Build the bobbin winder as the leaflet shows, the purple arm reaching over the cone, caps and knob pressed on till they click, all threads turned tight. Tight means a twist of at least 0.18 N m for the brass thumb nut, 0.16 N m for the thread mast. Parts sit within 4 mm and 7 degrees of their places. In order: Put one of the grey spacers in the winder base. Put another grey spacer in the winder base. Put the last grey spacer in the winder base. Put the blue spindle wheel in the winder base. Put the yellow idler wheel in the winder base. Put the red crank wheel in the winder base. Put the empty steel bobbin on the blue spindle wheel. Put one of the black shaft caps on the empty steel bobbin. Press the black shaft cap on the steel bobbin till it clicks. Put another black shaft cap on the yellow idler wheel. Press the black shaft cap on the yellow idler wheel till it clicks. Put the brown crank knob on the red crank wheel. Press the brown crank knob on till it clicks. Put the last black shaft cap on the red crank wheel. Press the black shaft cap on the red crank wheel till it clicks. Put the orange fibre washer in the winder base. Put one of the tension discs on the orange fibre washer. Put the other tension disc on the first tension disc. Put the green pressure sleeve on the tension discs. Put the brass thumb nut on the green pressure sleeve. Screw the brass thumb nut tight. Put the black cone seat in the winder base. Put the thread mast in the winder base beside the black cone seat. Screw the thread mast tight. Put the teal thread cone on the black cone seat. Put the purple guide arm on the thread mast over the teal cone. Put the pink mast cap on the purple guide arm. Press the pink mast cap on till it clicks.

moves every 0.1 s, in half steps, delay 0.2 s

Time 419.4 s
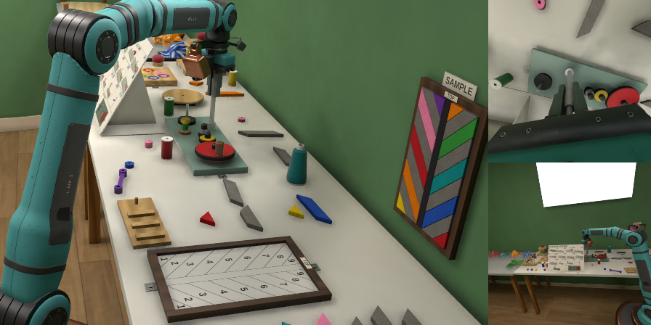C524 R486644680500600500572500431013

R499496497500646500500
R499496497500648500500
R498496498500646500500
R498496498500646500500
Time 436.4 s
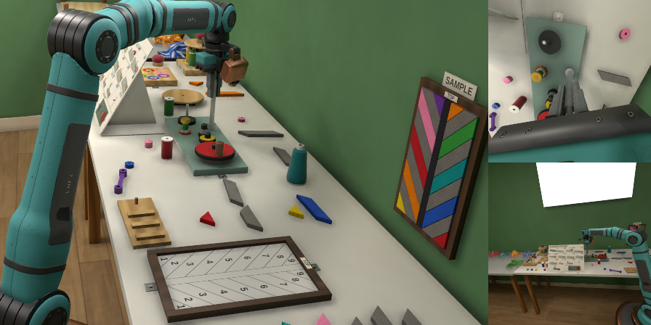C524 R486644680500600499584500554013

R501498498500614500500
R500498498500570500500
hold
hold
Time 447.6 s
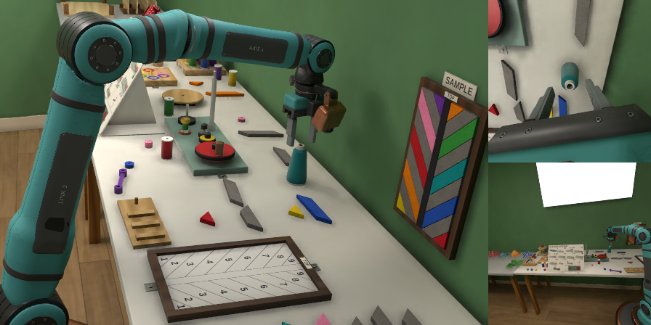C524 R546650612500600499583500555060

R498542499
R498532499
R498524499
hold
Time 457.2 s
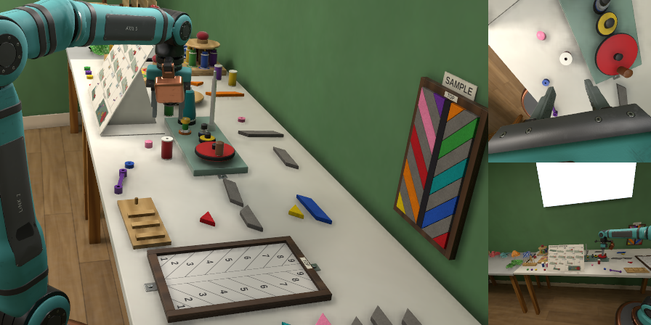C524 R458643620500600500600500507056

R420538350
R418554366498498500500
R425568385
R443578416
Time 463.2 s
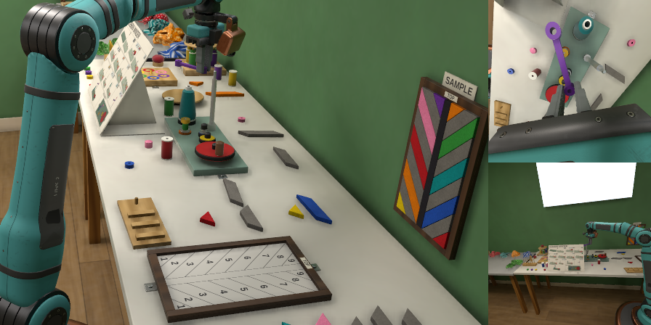C524 R479621667500600500556500583019

R519506538
R508508516
hold
hold
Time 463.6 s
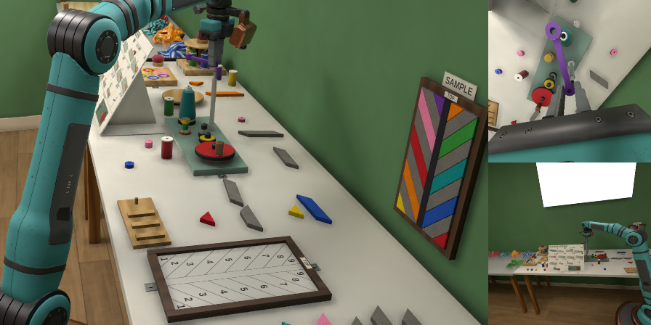C524 R486620679500600500552500585019

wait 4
R500496496
hold
hold
R500502496
R500508496
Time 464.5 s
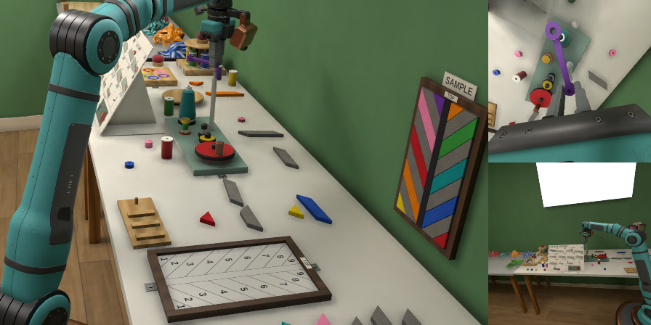C524 R486621680500600500552500585019

R500514496502498499500
R500518496
R498520497
R498520497500500500500
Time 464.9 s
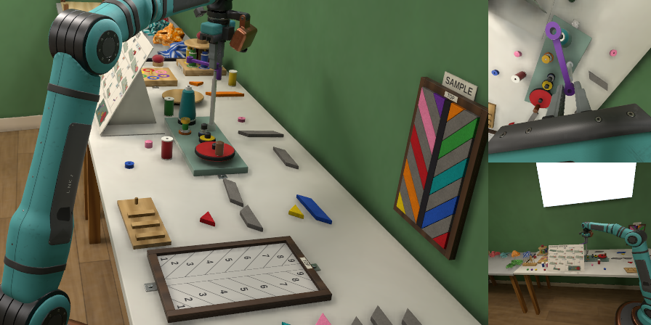C524 R486622680500600500552500586019

R499524498
R501532497
R501538497
R501538497
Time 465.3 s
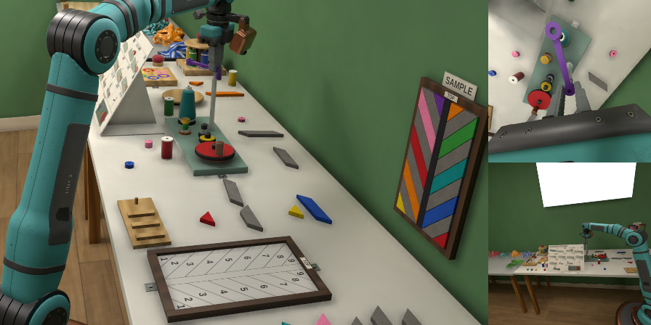C524 R486624680501600502551498586019

R498528497
R500512496
R500504496
hold
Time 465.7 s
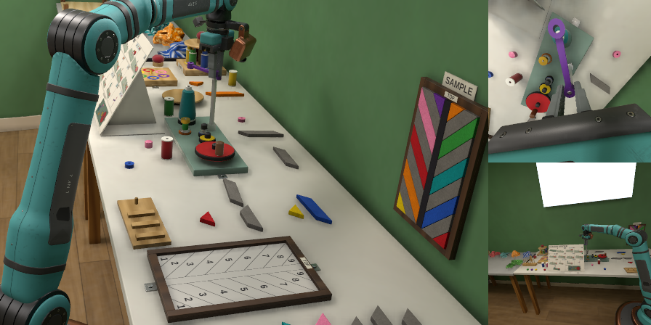C524 R486629680500600500551500586019

hold
hold
R500498496500500500510
R500498496500500500509
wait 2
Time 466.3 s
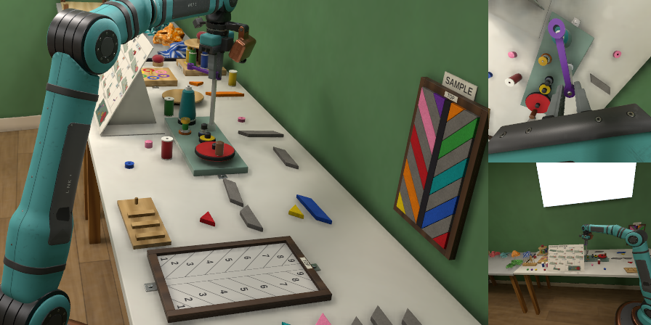C524 R486630680500600500551500586022

R499490498
R499478498
R498456497
R497432495
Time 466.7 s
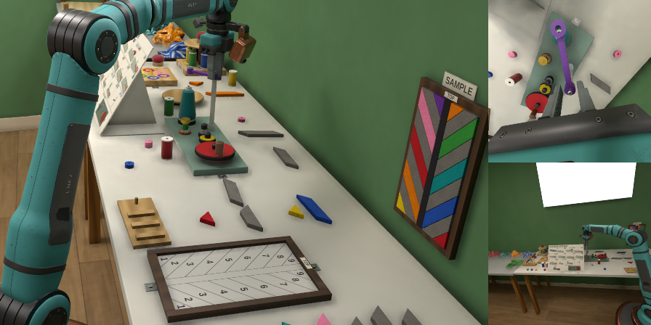C524 R486630680500600500551500586028

R483430482500496500500
R455450464500490500500
R424484443500482500500
R400514426500472500500
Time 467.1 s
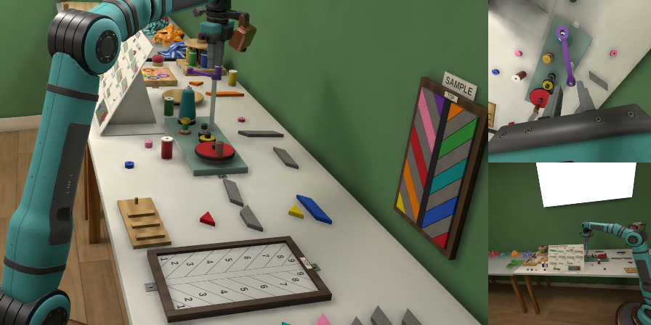C524 R485621679500600500551500586028

R390538419500466500500
R387552415500460500500
R389564419500458500511
R395576421500456500500
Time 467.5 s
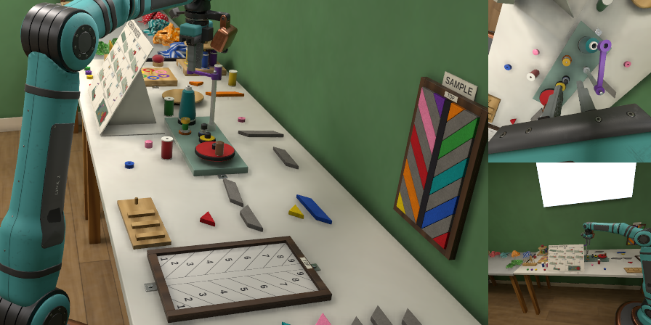C524 R469623668500600500537500593028

R404590428500458500500
R415606435500458500500
R430614447500462500500
R447620459500466502500
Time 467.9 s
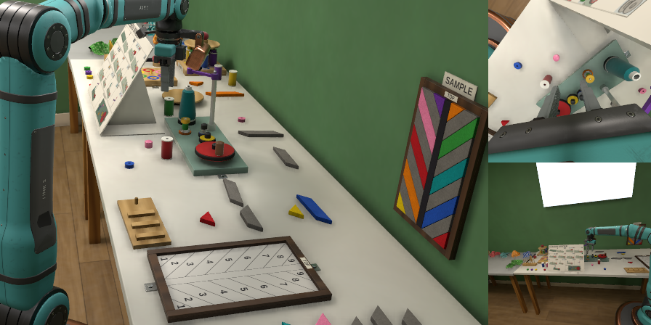C524 R453636656501600500514500599039

R464614472500474502500
R478602482500482502500
R488578490500488500500
R494554494
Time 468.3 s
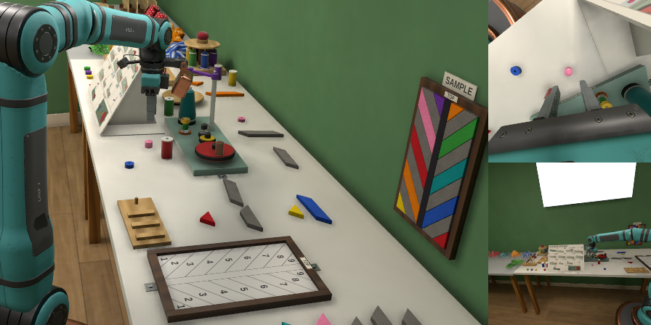C524 R444656650500600500495500600039

R498532496
hold
hold
hold
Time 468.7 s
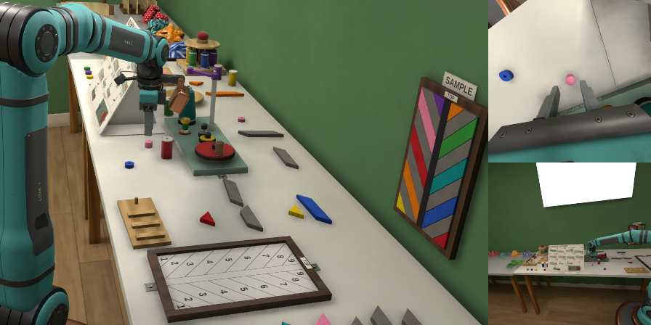C524 R443665649500600500491500600039

hold
R500504500
R500512500502502500500
R500524500
R500532500
R500534500
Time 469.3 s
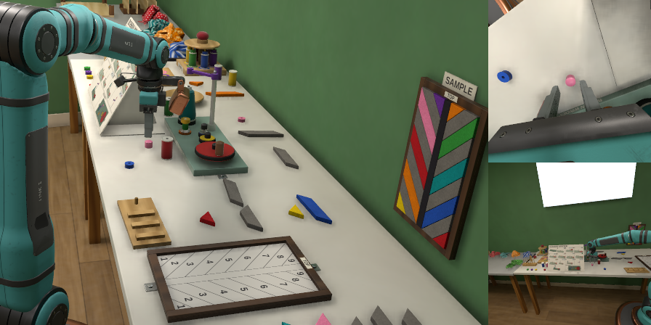C524 R443666649500600500491500600039

R500534500
R500528498
R500520498
R500510498
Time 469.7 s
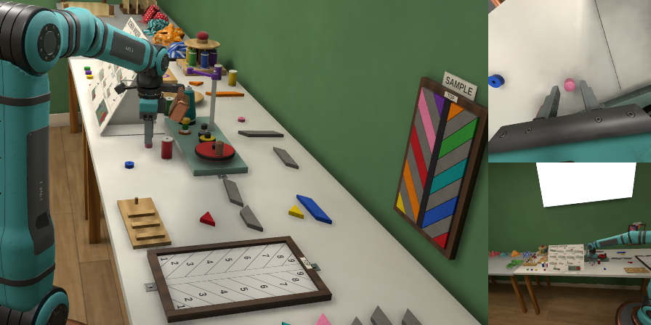C524 R443672650500600501492499600039

hold
hold
R500498498500500500461
hold
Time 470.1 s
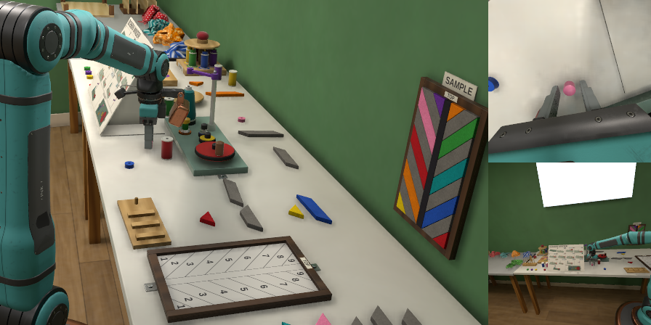C524 R443675650500600501492499600039

hold
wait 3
R498486498
R500470498
R512444501
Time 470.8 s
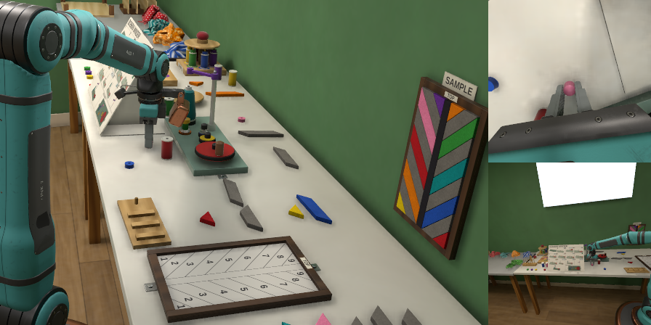C524 R443675650500600500492500600021

R529420508
R559400519
R582388528
R602382534
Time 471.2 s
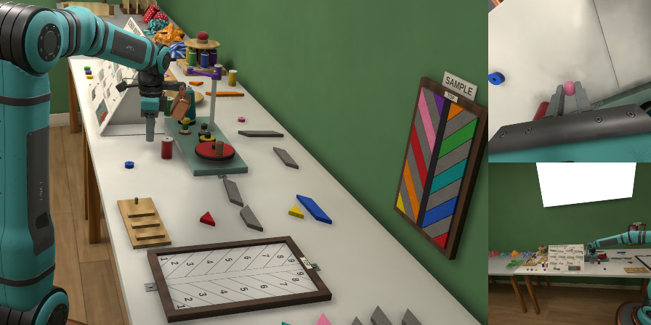C524 R445668650500600501492499600021

R609380537500502500500
R610384535500514500500
R606390536500526500500
R589398546500540500500
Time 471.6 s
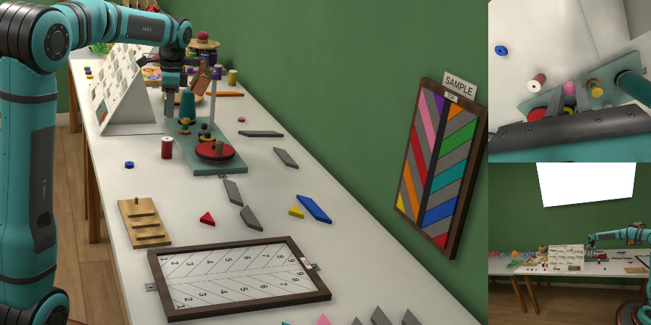C524 R459650656500600501492499600021

R571400555500550498500
R554400564500556498500
R547398565500556498500
R545404565500550500500
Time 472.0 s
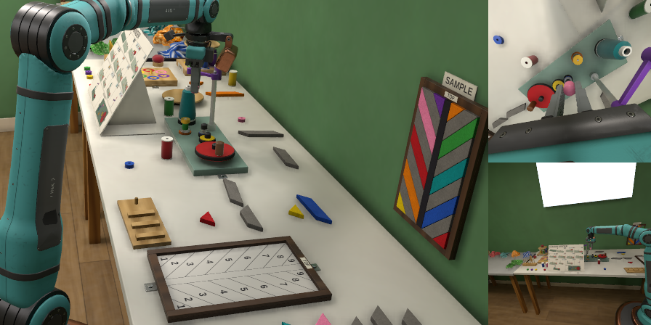C524 R475633663499600501510500599021

R541420561500540500500
R536458553501528502500
R526498543500516500500
R517524527
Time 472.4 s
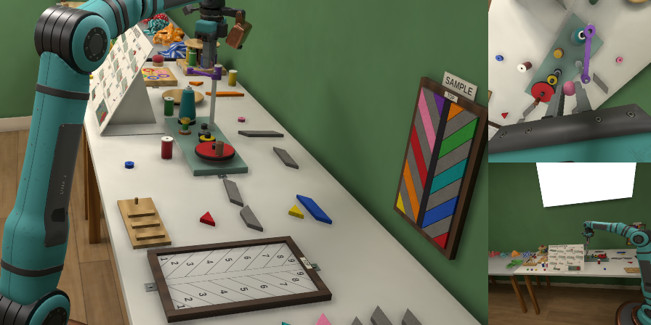C524 R482618674500600500538500592021

R509530514
hold
R499508498
hold
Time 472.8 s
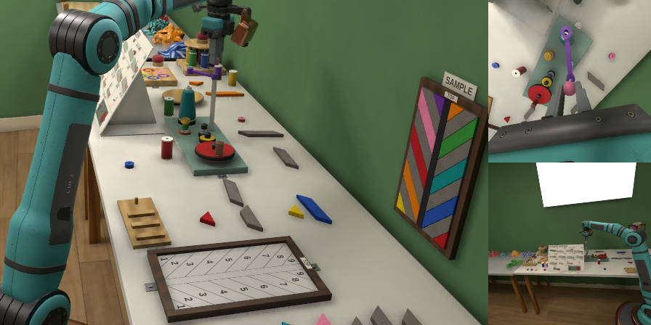C524 R486619680500600500545500590021

hold
hold
hold
R501502497
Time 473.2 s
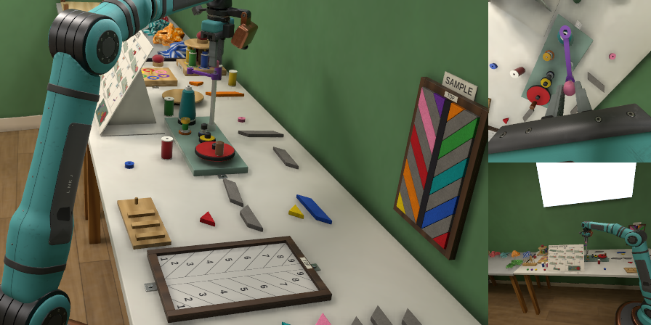C524 R486620680500600500545500590021

R500508500
R500514500
R499518498
R499518498
R500516496
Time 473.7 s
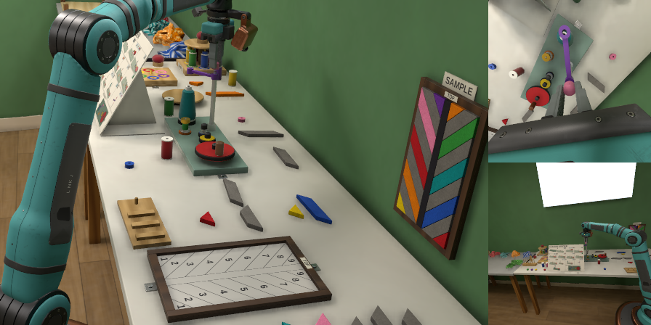C524 R486622680500600500545500590021

R501510497
R500508496
hold
hold
